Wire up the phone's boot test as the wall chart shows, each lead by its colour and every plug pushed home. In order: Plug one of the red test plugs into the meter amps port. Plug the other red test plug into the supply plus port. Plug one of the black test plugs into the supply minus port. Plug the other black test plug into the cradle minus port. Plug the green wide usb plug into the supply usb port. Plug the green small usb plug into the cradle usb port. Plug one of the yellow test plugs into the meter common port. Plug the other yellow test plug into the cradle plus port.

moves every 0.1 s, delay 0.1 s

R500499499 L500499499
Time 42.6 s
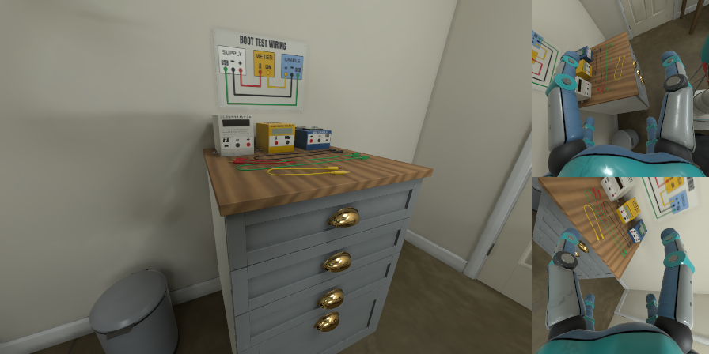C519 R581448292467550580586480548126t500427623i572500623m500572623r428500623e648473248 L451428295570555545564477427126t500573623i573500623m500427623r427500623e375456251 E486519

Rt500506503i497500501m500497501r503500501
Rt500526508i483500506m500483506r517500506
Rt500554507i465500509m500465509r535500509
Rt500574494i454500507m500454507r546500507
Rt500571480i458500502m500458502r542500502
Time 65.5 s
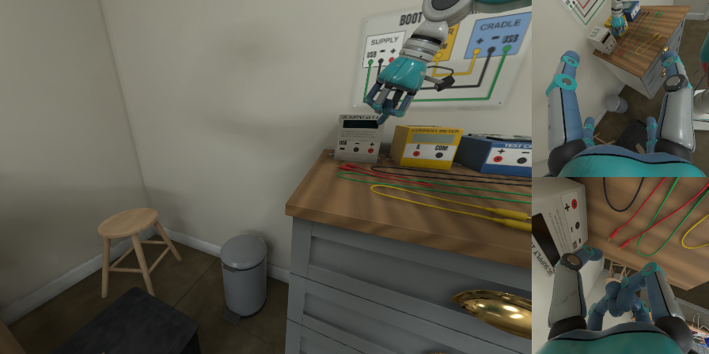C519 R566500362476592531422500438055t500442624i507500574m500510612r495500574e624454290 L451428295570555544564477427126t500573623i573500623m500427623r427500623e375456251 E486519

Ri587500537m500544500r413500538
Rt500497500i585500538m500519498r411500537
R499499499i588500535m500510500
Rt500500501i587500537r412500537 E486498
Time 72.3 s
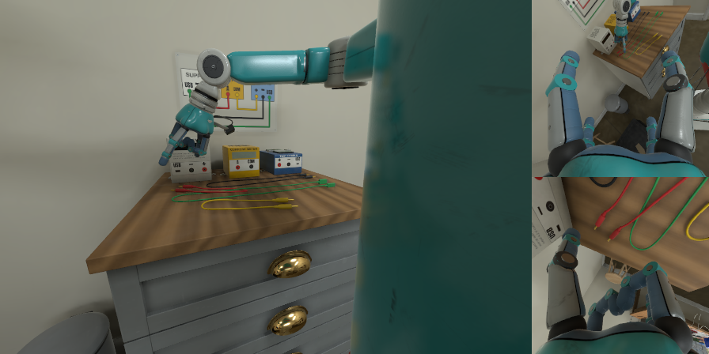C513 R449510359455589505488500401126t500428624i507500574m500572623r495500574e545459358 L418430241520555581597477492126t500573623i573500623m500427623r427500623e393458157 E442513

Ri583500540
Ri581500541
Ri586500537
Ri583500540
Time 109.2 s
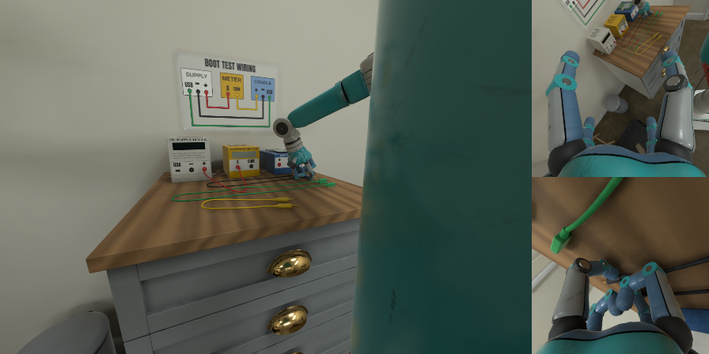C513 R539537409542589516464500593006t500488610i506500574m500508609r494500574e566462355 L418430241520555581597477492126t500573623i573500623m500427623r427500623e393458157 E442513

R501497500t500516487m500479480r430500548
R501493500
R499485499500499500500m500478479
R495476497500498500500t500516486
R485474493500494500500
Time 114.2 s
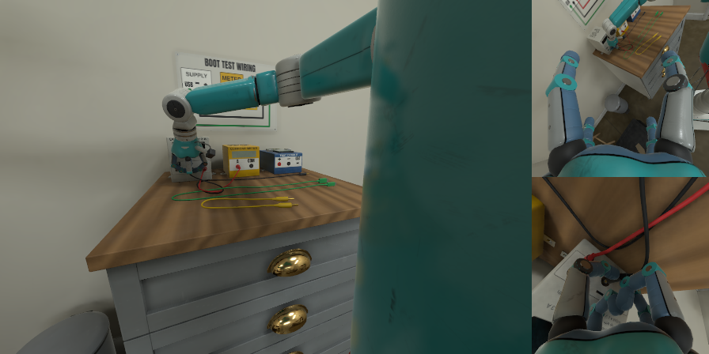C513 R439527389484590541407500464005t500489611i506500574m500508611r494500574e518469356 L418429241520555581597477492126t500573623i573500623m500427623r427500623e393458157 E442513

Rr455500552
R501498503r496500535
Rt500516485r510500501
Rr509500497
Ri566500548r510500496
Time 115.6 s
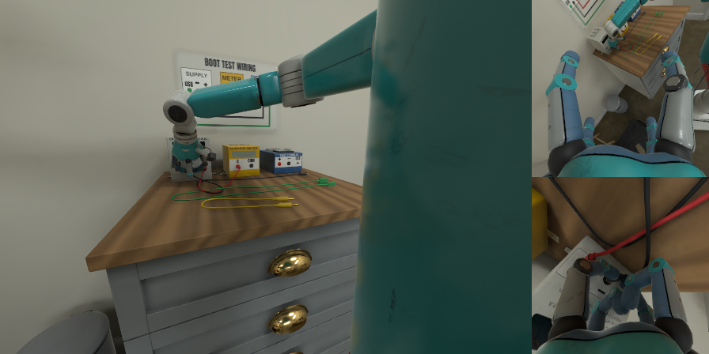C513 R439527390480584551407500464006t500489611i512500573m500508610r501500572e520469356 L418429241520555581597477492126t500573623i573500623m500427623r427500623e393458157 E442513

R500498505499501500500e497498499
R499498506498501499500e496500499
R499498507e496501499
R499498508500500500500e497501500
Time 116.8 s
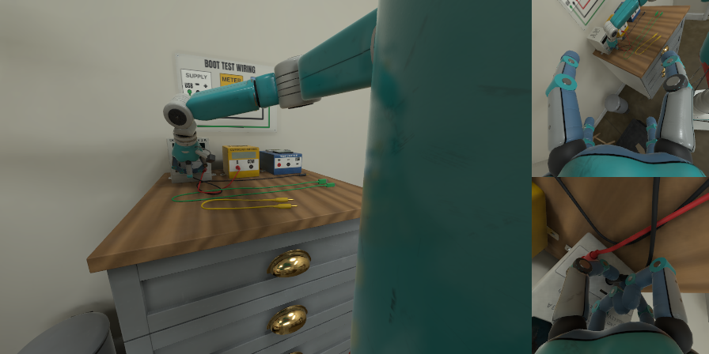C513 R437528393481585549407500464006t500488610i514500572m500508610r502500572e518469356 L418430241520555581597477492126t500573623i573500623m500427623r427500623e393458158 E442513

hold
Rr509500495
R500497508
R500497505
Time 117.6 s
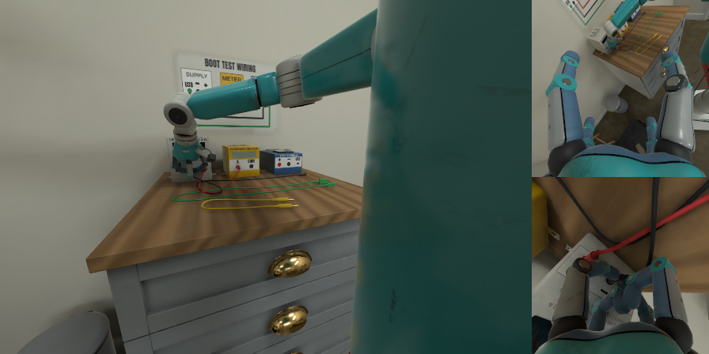C513 R438527392481585549407500464006t500489611i514500572m500508611r502500572e519469356 L418430241520555581597477492126t500573623i573500623m500427623r427500623e394458157 E442513

hold
R502497498
hold
hold
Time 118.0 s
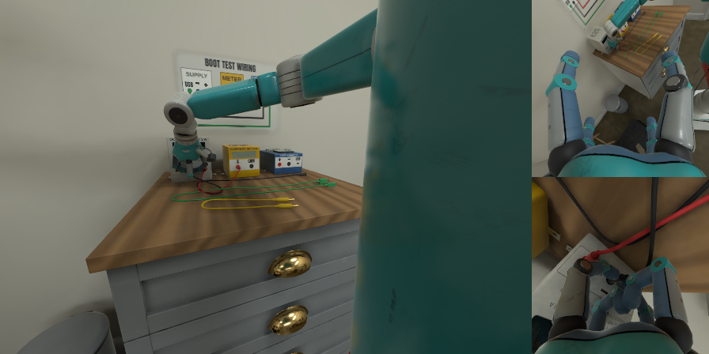C513 R438527392481585549407500464006t500489611i514500572m500508611r502500572e519469356 L418430241520555581597477492126t500573623i573500623m500427623r427500623e394458157 E442513

Rt500504496i578500539m500489490r507500516
Rt500495500i578500540m500508500r472500551
Ri577500540m500509500r414500545
Rt500495501m500511501r401500537
Rt500498500m500505501
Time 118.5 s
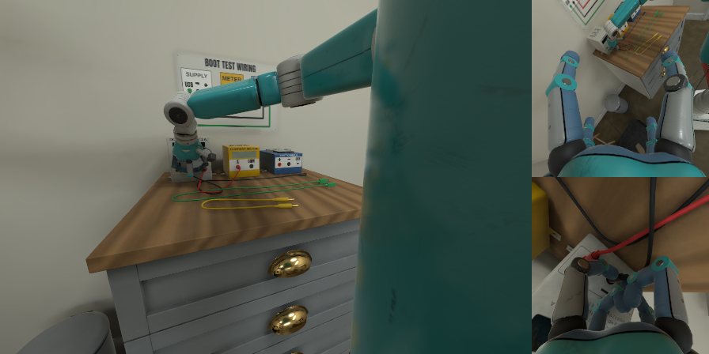C513 R438527392481585549407500464015t500485611i513500574m500514610r502500573e519469356 L418430241520555581597477492126t500573623i573500623m500427623r427500623e393458157 E442513

R501499499t500501500i581500537m500500501
R503497497t500501500i577500541
R504494494i584500536m500498500
R504491492i584500536
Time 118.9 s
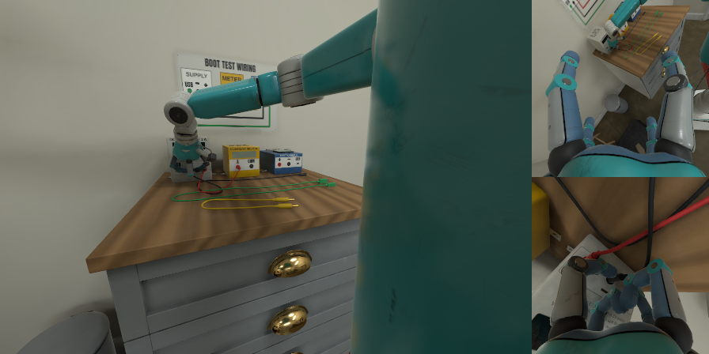C513 R439526391481585549407500464018t500485611i510500574m500516611r498500574e520468356 L418430241520555581597477492126t500573623i573500623m500427623r427500623e393458157 E442513

R504487491i584500537
R505482490499500500500i584500536m500499500
R508478485496501499500i583500538
R514476484494503498500i582500539r412500539
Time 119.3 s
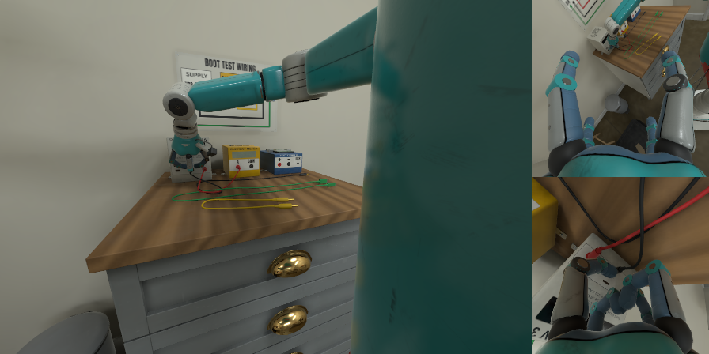C513 R441521387482586548407500464017t500485611i509500574m500515611r497500574e523464356 L418430241520555581597477492126t500573623i573500623m500427623r427500623e393458157 E442513

R529483496495509499500i582500539r415500540
R545492511497516500500i586500535r413500539
R554498520499521500500i585500536
R556500522499522500500e534492502
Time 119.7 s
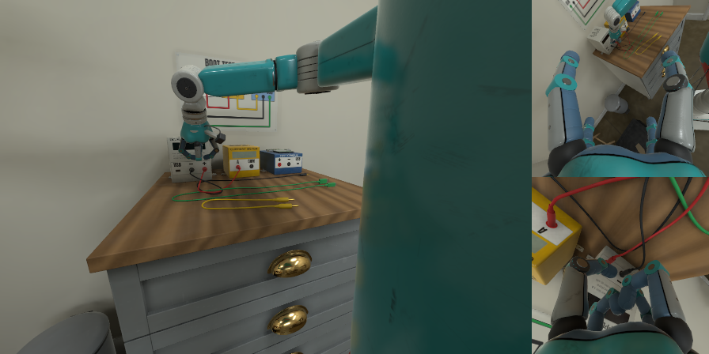C513 R455515387490588546402499481016t500485611i508500574m500515611r497500574e535461358 L418430241520555581597477492126t500573623i573500623m500427623r427500623e393458157 E442513

R556500522499522500500i583500538
R555499522500521500500i582500539
R556500522500522499500i587500535
R556500522500522499500i585500536
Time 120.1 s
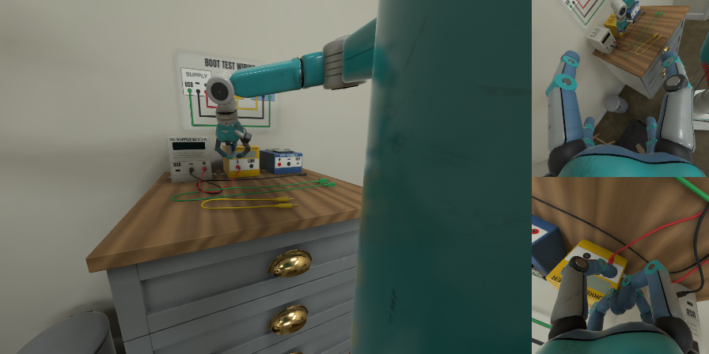C513 R480516397506589546401499514016t500485611i508500574m500515611r497500574e549459358 L418430241520555581597477492126t500573623i573500623m500427623r427500623e393458157 E442513

R555500522500521500500i583500538
R555500522500522500500i582500539
R556500522500522500500i581500540
R556500522499521500500i586500536
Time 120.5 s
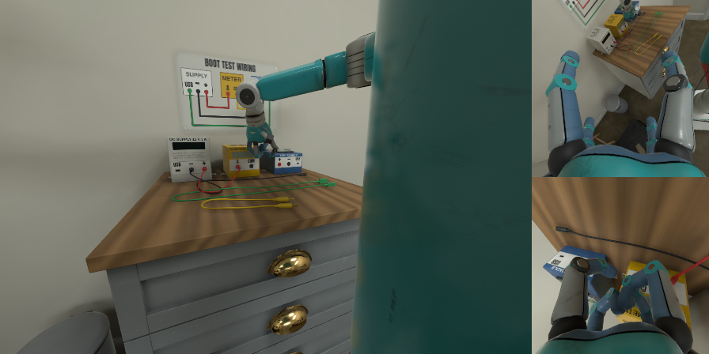C513 R504516407520589541411500545016t500485611i508500574m500515611r497500574e560458356 L418430241520555581597477492126t500573623i573500623m500427623r427500623e393458157 E442513

R556501522500522500500i585500537
R555503521500521500500i583500538
R546507518500518500500i581500540
R536511515500514500500i580500540
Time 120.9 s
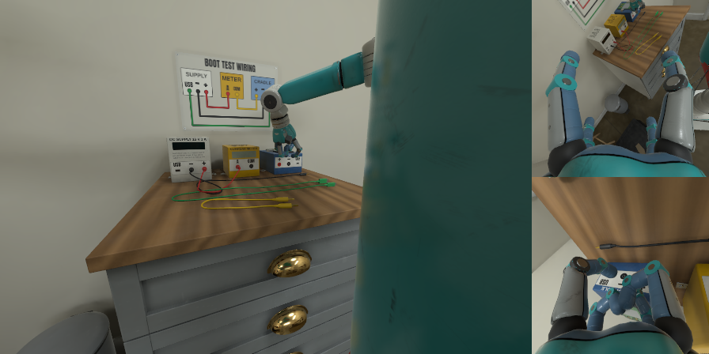C513 R528518416532589532429500571016t500485611i508500574m500515611r497500574e567458354 L418430241520555581597477492126t500573623i573500623m500427623r427500623e393458157 E442513

R524512510500509500500i586500536
R515511505500506500500i585500536
R507506502i582500539
hold
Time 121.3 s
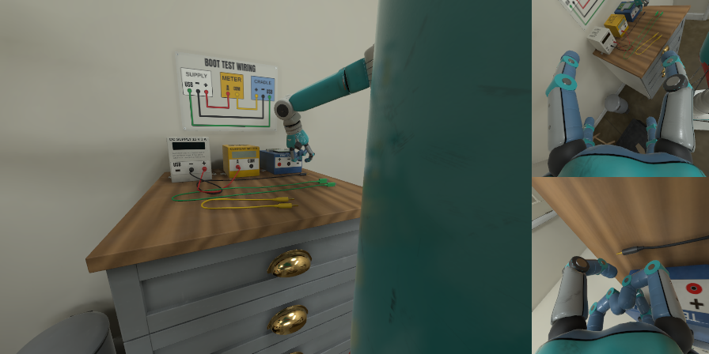C513 R537523420536589527439500579016t500485611i508500574m500515611r497500574e567459355 L418430241520555581597477492126t500573623i573500623m500427623r427500623e393458157 E442513

Ri586500535
Ri585500536
R500500499i583500538
R499504499i582500539
R498510499500499500500i580500540
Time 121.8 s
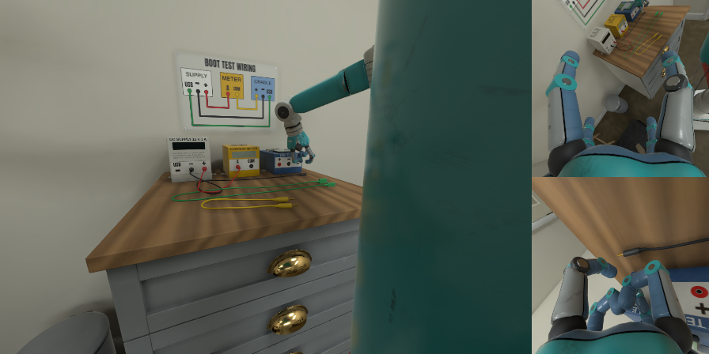C513 R537524420536589528439500579016t500485611i508500574m500515611r497500574e567460355 L418430241520555581597477492126t500573623i573500623m500427623r427500623e393458157 E442513

R496516499i586500536e495503502
R495520499501499500500i583500538e493504503
R496519499501499500500i582500539
R498517498500499500500i580500540
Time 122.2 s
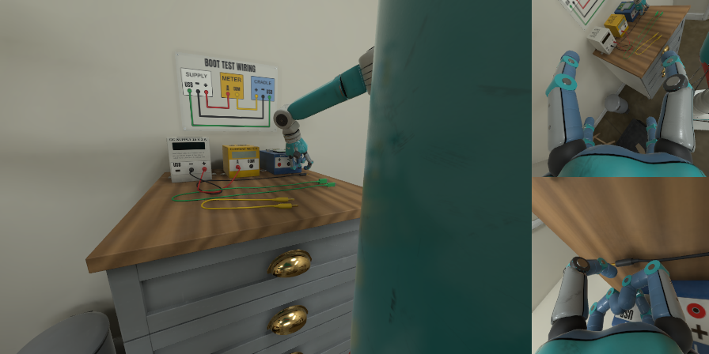C513 R535532420536589529438500578016t500485611i508500574m500515611r497500574e564461356 L418430241520555581597477492126t500573623i573500623m500427623r427500623e393458157 E442513

R500512498i586500536
R500508499i585500536
Ri582500539
hold
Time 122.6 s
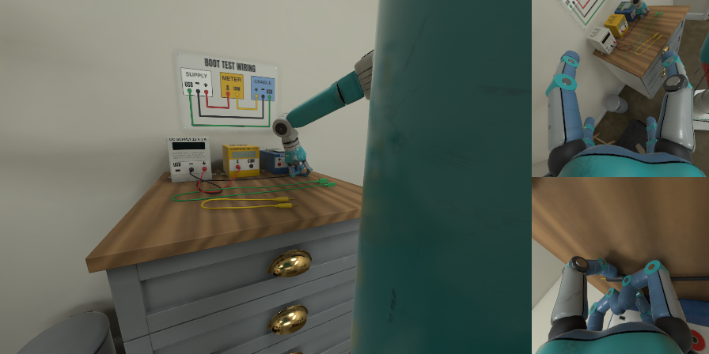C513 R535536419535589529438500578015t500486610i508500574m500514611r497500574e564463356 L418430241520555581597477492126t500573623i573500623m500427623r427500623e393458157 E442513

Ri586500535m500501500
Ri585500536
Rt500502501i588500534m500496501r407500534
hold
hold
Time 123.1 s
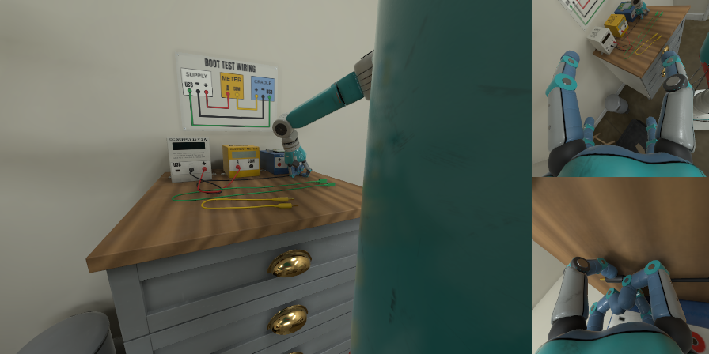C513 R534536419535589529437500578014t500486611i508500574m500513611r497500574e564463356 L418430241520555581597477492126t500573623i573500623m500427623r427500623e393458157 E442513

Rt500503500m500495500
Rm500495500
Rt500499500m500499500
Rt500505496i586500536m500491493r409500536
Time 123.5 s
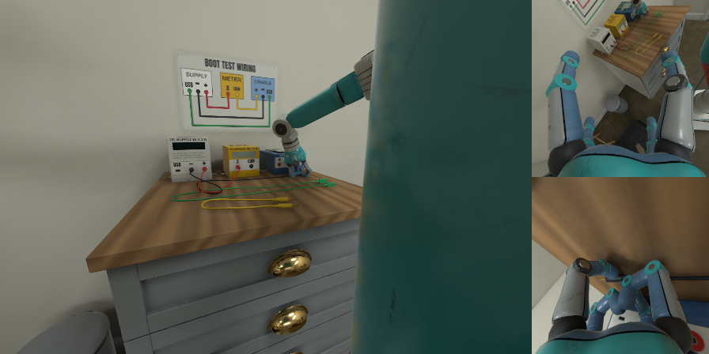C513 R534536419535589529437500578008t500488611i508500574m500509611r497500574e564463356 L418430241520555581597477492126t500573623i573500623m500427623r427500623e393458157 E442513

Rt500511490i581500539m500483484r413500540
Rt500516487i577500543m500478478r418500543
Ri573500545m500479480r422500545
Ri570500546m500478479r425500546
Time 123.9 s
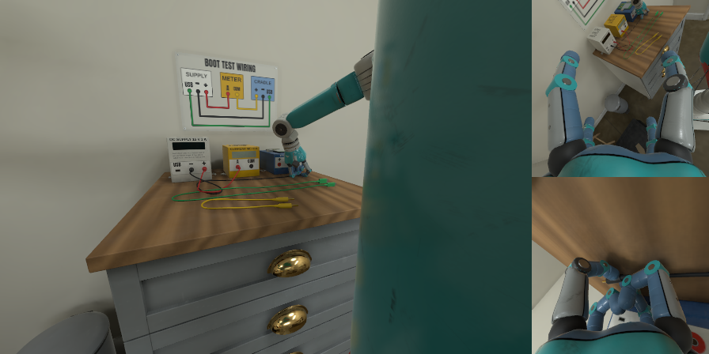C513 R535537419535589529438500578006t500489610i508500574m500508610r497500574e564463356 L418430241520555581597477492126t500573623i573500623m500427623r427500623e393458157 E442513

Ri569500547m500478480r426500547
Rt500516487r427500547
hold
Rt500516486i568500547r428500548
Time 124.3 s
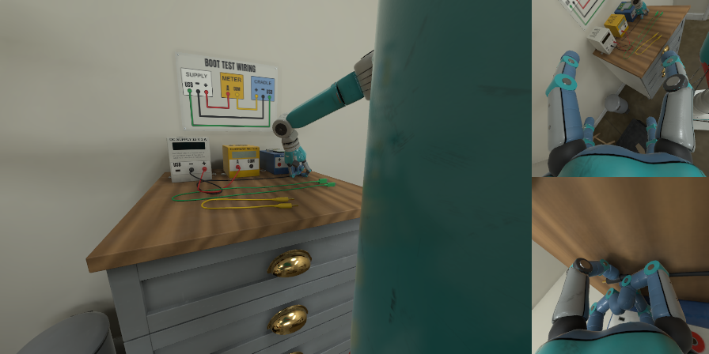C513 R534536419535589529437500578006t500488611i508500574m500508610r496500574e564463356 L418430241520555581597477492126t500573623i573500623m500427623r427500623e393458157 E442513

R501499500
R501495500
R501489499500499500500
R500479498500497500500t500513489i566500548m500482485r429500548
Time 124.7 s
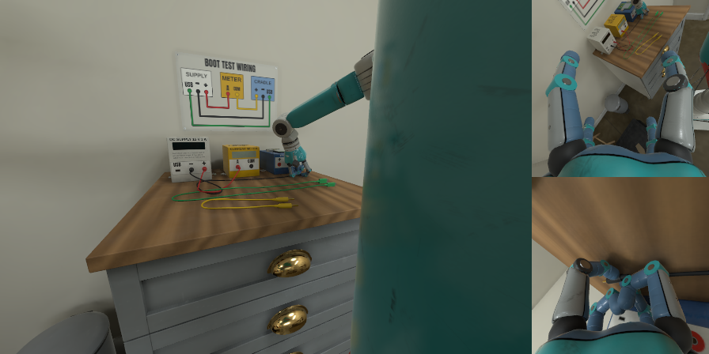C513 R535535419535589529437500578006t500489611i508500574m500508610r496500574e564462356 L418430241520555581597477492126t500573623i573500623m500427623r427500623e393458157 E442513

R500472497500493500500t500509492i565500549m500487490r431500549
R500473494500486500500t500507494i565500548m500489493r430500549
R499478490500478500500i566500548m500489492r430500548
R498483489501474500500r429500548
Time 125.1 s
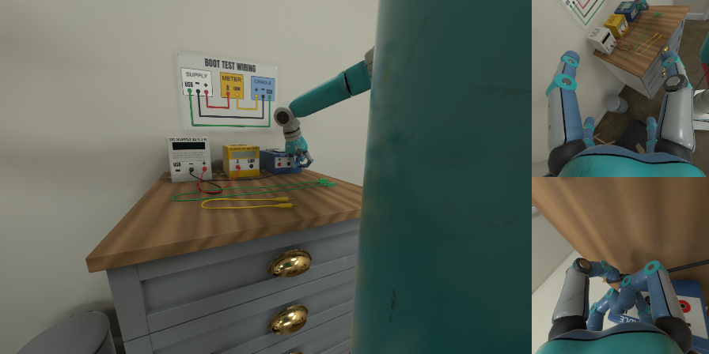C513 R534525417530589534426500567006t500489611i508500574m500508611r496500574e572457352 L418430241520555581597477492126t500573623i573500623m500427623r427500623e393458157 E442513

R498488488500472500500
R498493489500472499500i567500548m500490493
R498497489500472499500t500509493m500489492
R498500489500472500500t500508493m500490493
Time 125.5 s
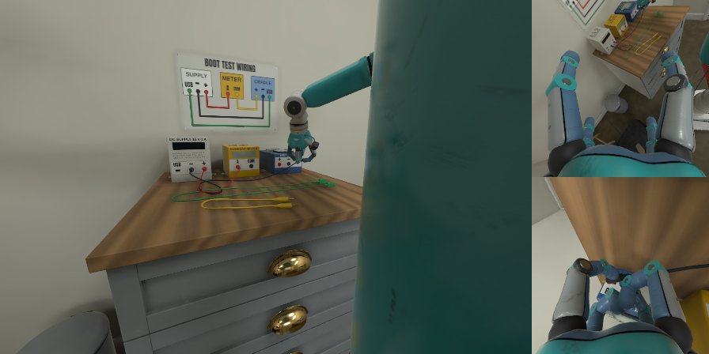C513 R533521413515589544405500531006t500488611i508500574m500508610r496500574e581452346 L418430241520555581597477492126t500573623i573500623m500427623r427500623e393458157 E442513

R498502490500471500500
R498504494500472500500
R497506499500474500500t500508494
R495508507500478500500
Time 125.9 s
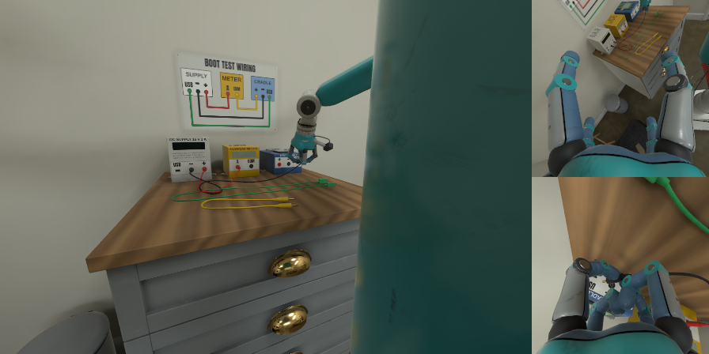C513 R531523410495589546401500489006t500489611i508500574m500508610r496500574e586450342 L418430241520555581597477492126t500573623i573500623m500427623r427500623e393458157 E442513

R494509515500483500500
R494508515500488500500
R496506512500492500500
R498502506
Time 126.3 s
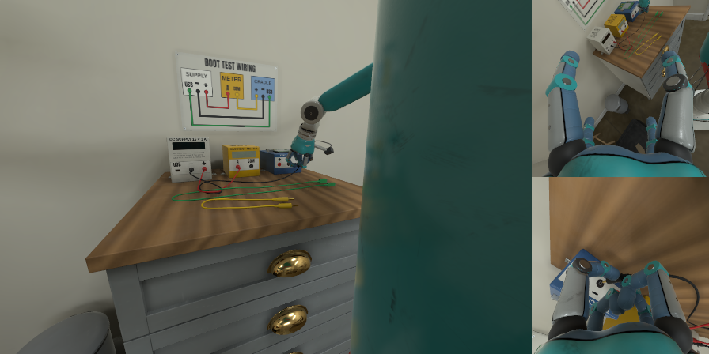C513 R528527415484589543406500467006t500489611i508500574m500508611r496500574e584452345 L418430241520555581597477492126t500573623i573500623m500427623r427500623e393458157 E442513

R500499501501499500500
hold
hold
R500499500
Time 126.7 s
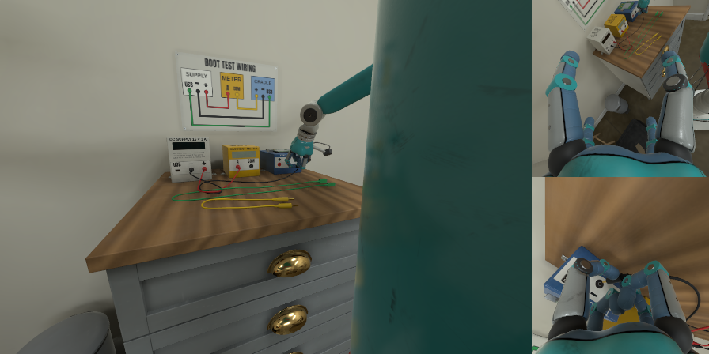C513 R527528416483588544406500465006t500488611i508500574m500508611r496500574e583452345 L418430241520555581597477492126t500573623i573500623m500427623r427500623e393458157 E442513

R500498501499499500500
R499497502
R499496504499499500500
R499497504
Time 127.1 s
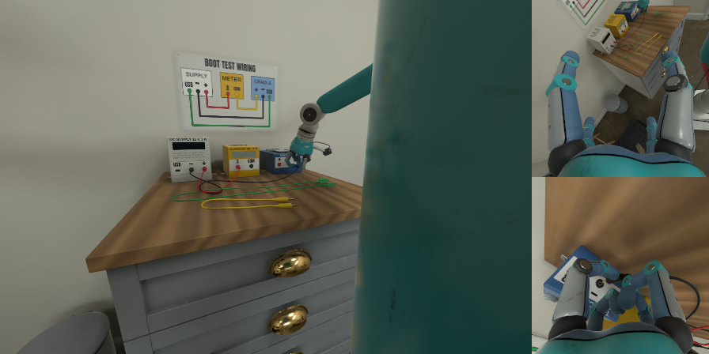C513 R527527417483589543407500464006t500489611i508500574m500508611r496500574e583452345 L418430241520555581597477492126t500573623i573500623m500427623r427500623e393458157 E442513

R499499504
R498500503
R498500503
R498500503
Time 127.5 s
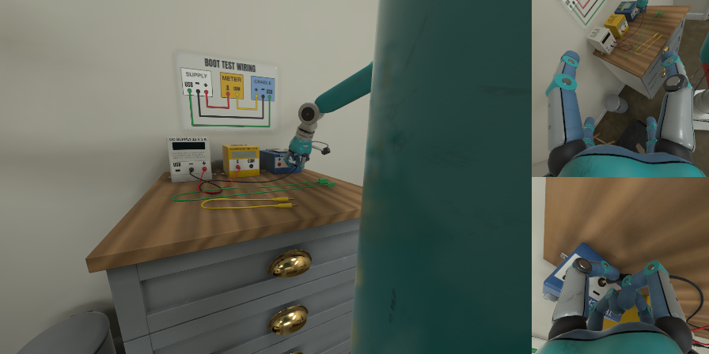C513 R526527418483589542407500463006t500489611i508500574m500508611r496500574e581453346 L418430241520555581597477492126t500573623i573500623m500427623r427500623e393458157 E442513

R498500503
R498500503
R499499504
R499498505
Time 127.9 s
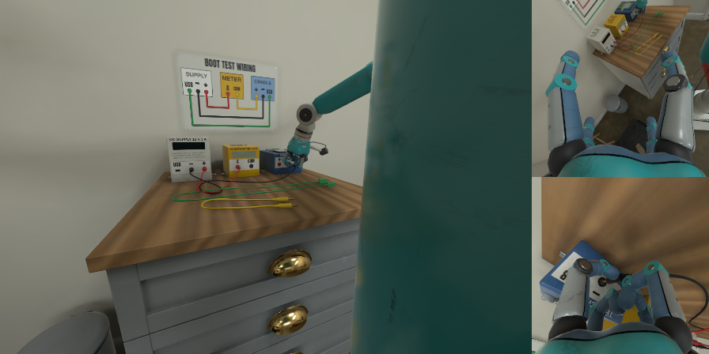C513 R525528420483589542407500463006t500489611i508500574m500508611r496500574e580454348 L418430241520555581597477492126t500573623i573500623m500427623r427500623e393458157 E442513

R499498505
R499498504
R500498503500500500500t500509492m500487491r428500548
Rt500511490m500485488
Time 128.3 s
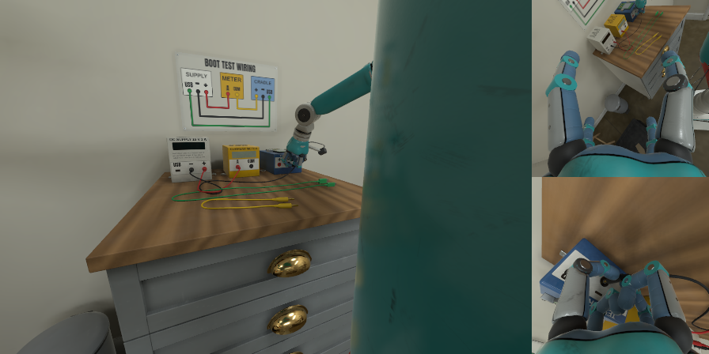C513 R525528422483589542407500463006t500489611i508500574m500508611r496500574e579455348 L418430241520555581597477492126t500573623i573500623m500427623r427500623e393458157 E442513

R500498502t500512489m500483486
Rt500513488m500481483
Rt500514487m500479482r454500553
Rr497500534
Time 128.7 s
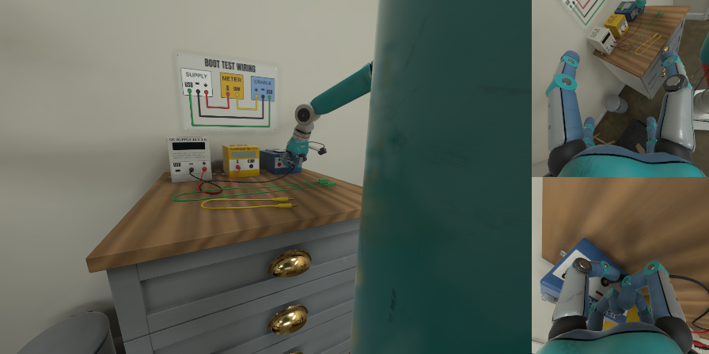C513 R525528422483589542407500463006t500489610i508500574m500508611r496500574e579455348 L418430241520555581597477492126t500573623i573500623m500427623r427500623e393458157 E442513

Rr510500498
Rm500480482r510500496
Rr510500496
Rr510500496
